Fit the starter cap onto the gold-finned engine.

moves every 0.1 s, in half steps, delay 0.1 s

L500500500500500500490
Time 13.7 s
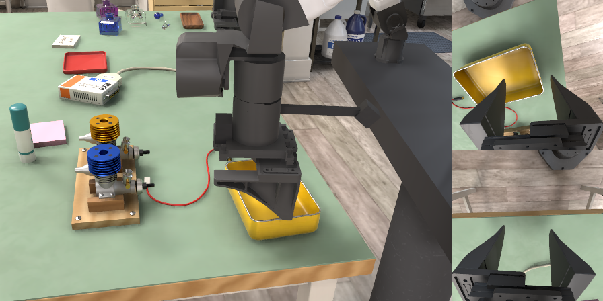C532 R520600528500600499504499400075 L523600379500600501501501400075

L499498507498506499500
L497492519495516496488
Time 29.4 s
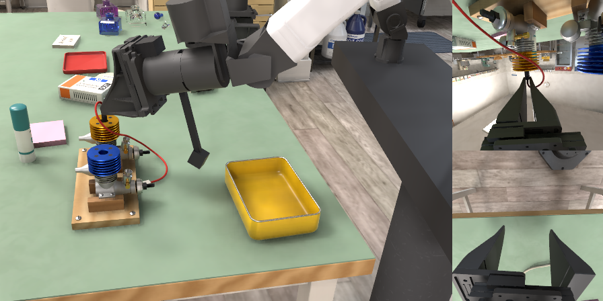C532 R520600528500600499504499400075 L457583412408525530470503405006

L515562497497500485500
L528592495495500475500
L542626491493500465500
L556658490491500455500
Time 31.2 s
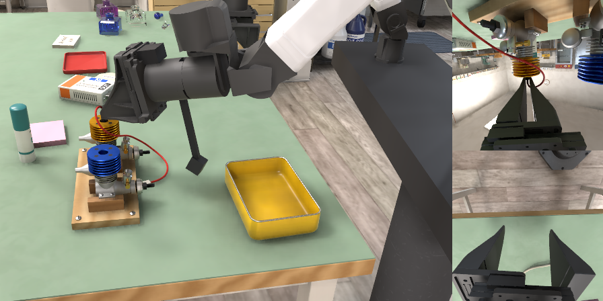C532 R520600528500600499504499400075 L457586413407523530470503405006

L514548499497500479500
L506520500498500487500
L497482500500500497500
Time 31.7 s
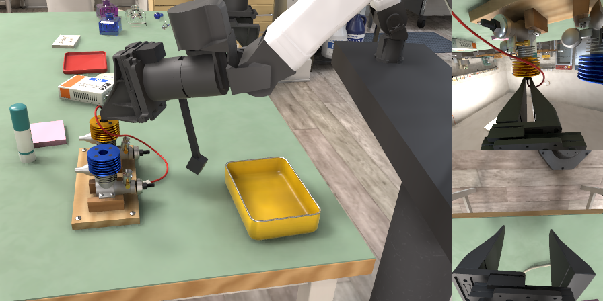C532 R520600528500600499504499400075 L457585413408523530469503405006

L490440499
hold
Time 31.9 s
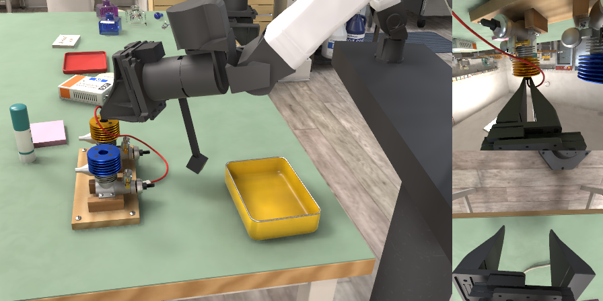C532 R520600528500600499504499400075 L457584412408523530470503405006

hold
L497474500500500503500
L501498498500500497514
L501504498498500496500
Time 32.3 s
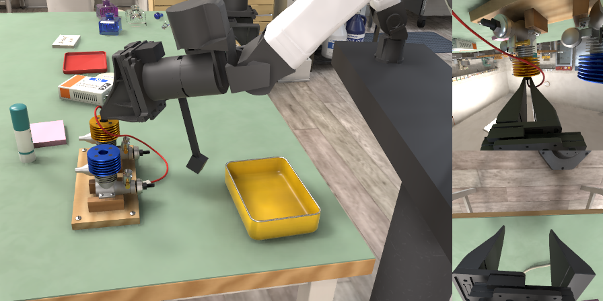C532 R520600528500600499504499400075 L457584412408524530470503405006

L501504498
hold
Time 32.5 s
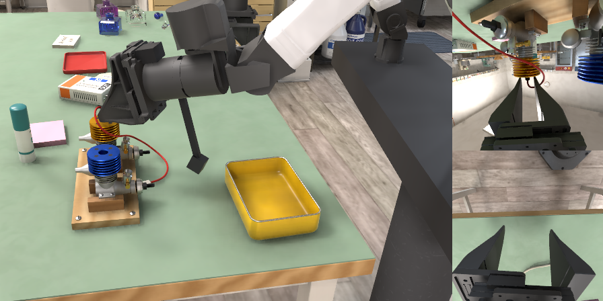C532 R520600528500600499504499400075 L457585412408524530470503405020

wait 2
L501496498
L510488495
L523482491
L541476486
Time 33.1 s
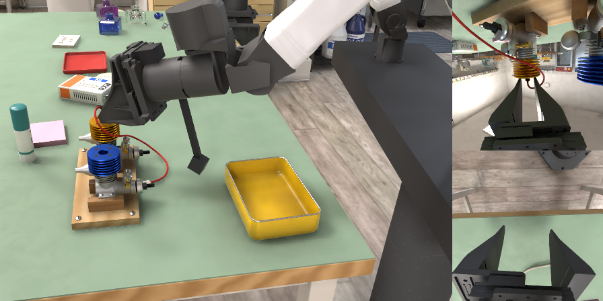C532 R520600528500600499504499400075 L457585412408525530470503405020

L562468480498500499509
L575460474500500500500
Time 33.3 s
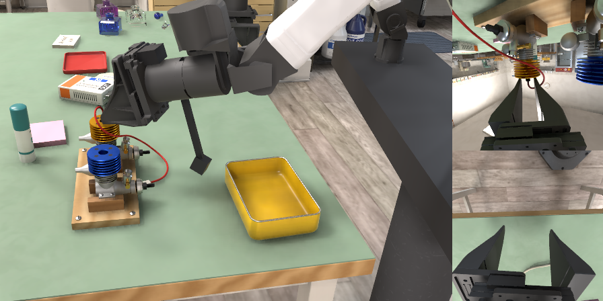C532 R520600528500600499504499400075 L459585412408526530470503405020

L580452468500500503531
L581442467
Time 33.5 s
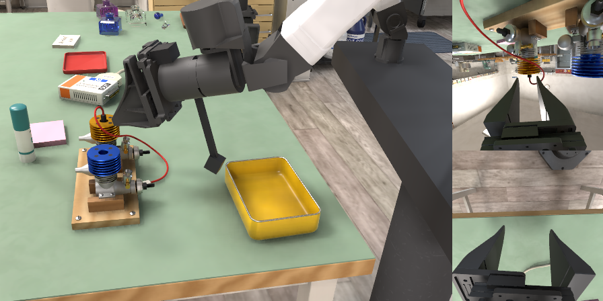C532 R520600528500600499504499400075 L464584411409527530470503405029

L577436469500500506523
L562438477
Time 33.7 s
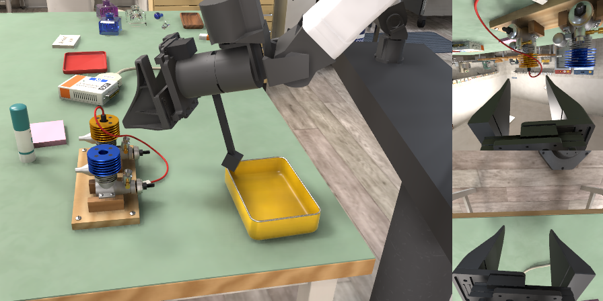C532 R520600528500600499504499400075 L471582408409528529470504405060

L548450484
L535472487
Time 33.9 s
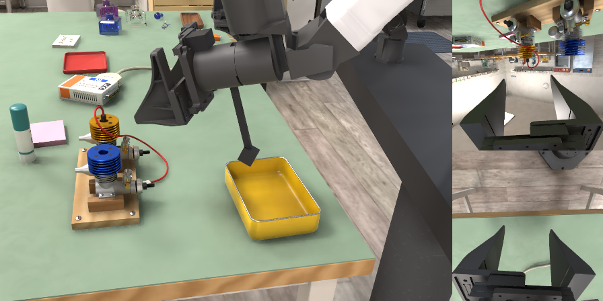C532 R520600528500600499504499400075 L476577406408526529471503404075

L525494490498502496500
L518508492
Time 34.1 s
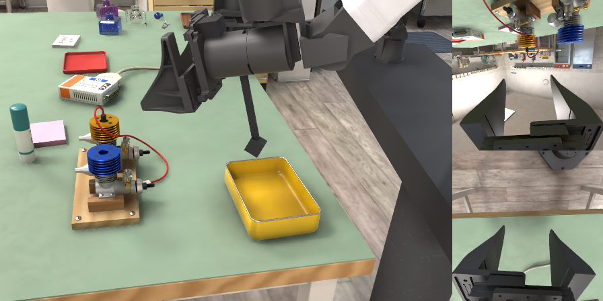C532 R520600528500600499504499400075 L478572406407523529471503404075

hold
hold
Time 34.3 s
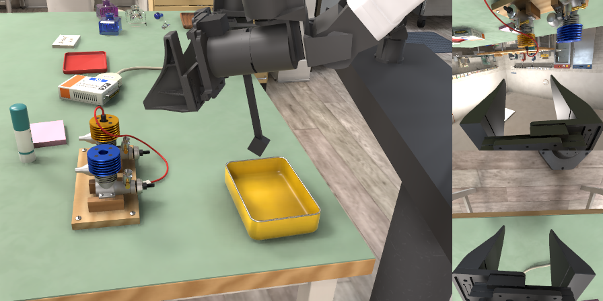C532 R520600528500600499504499400075 L478573405407524529470503405075

hold
hold
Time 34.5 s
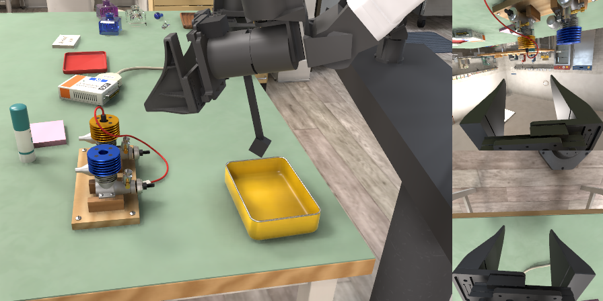C532 R520600528500600499504499400075 L479573405408525529470503405075

hold
hold
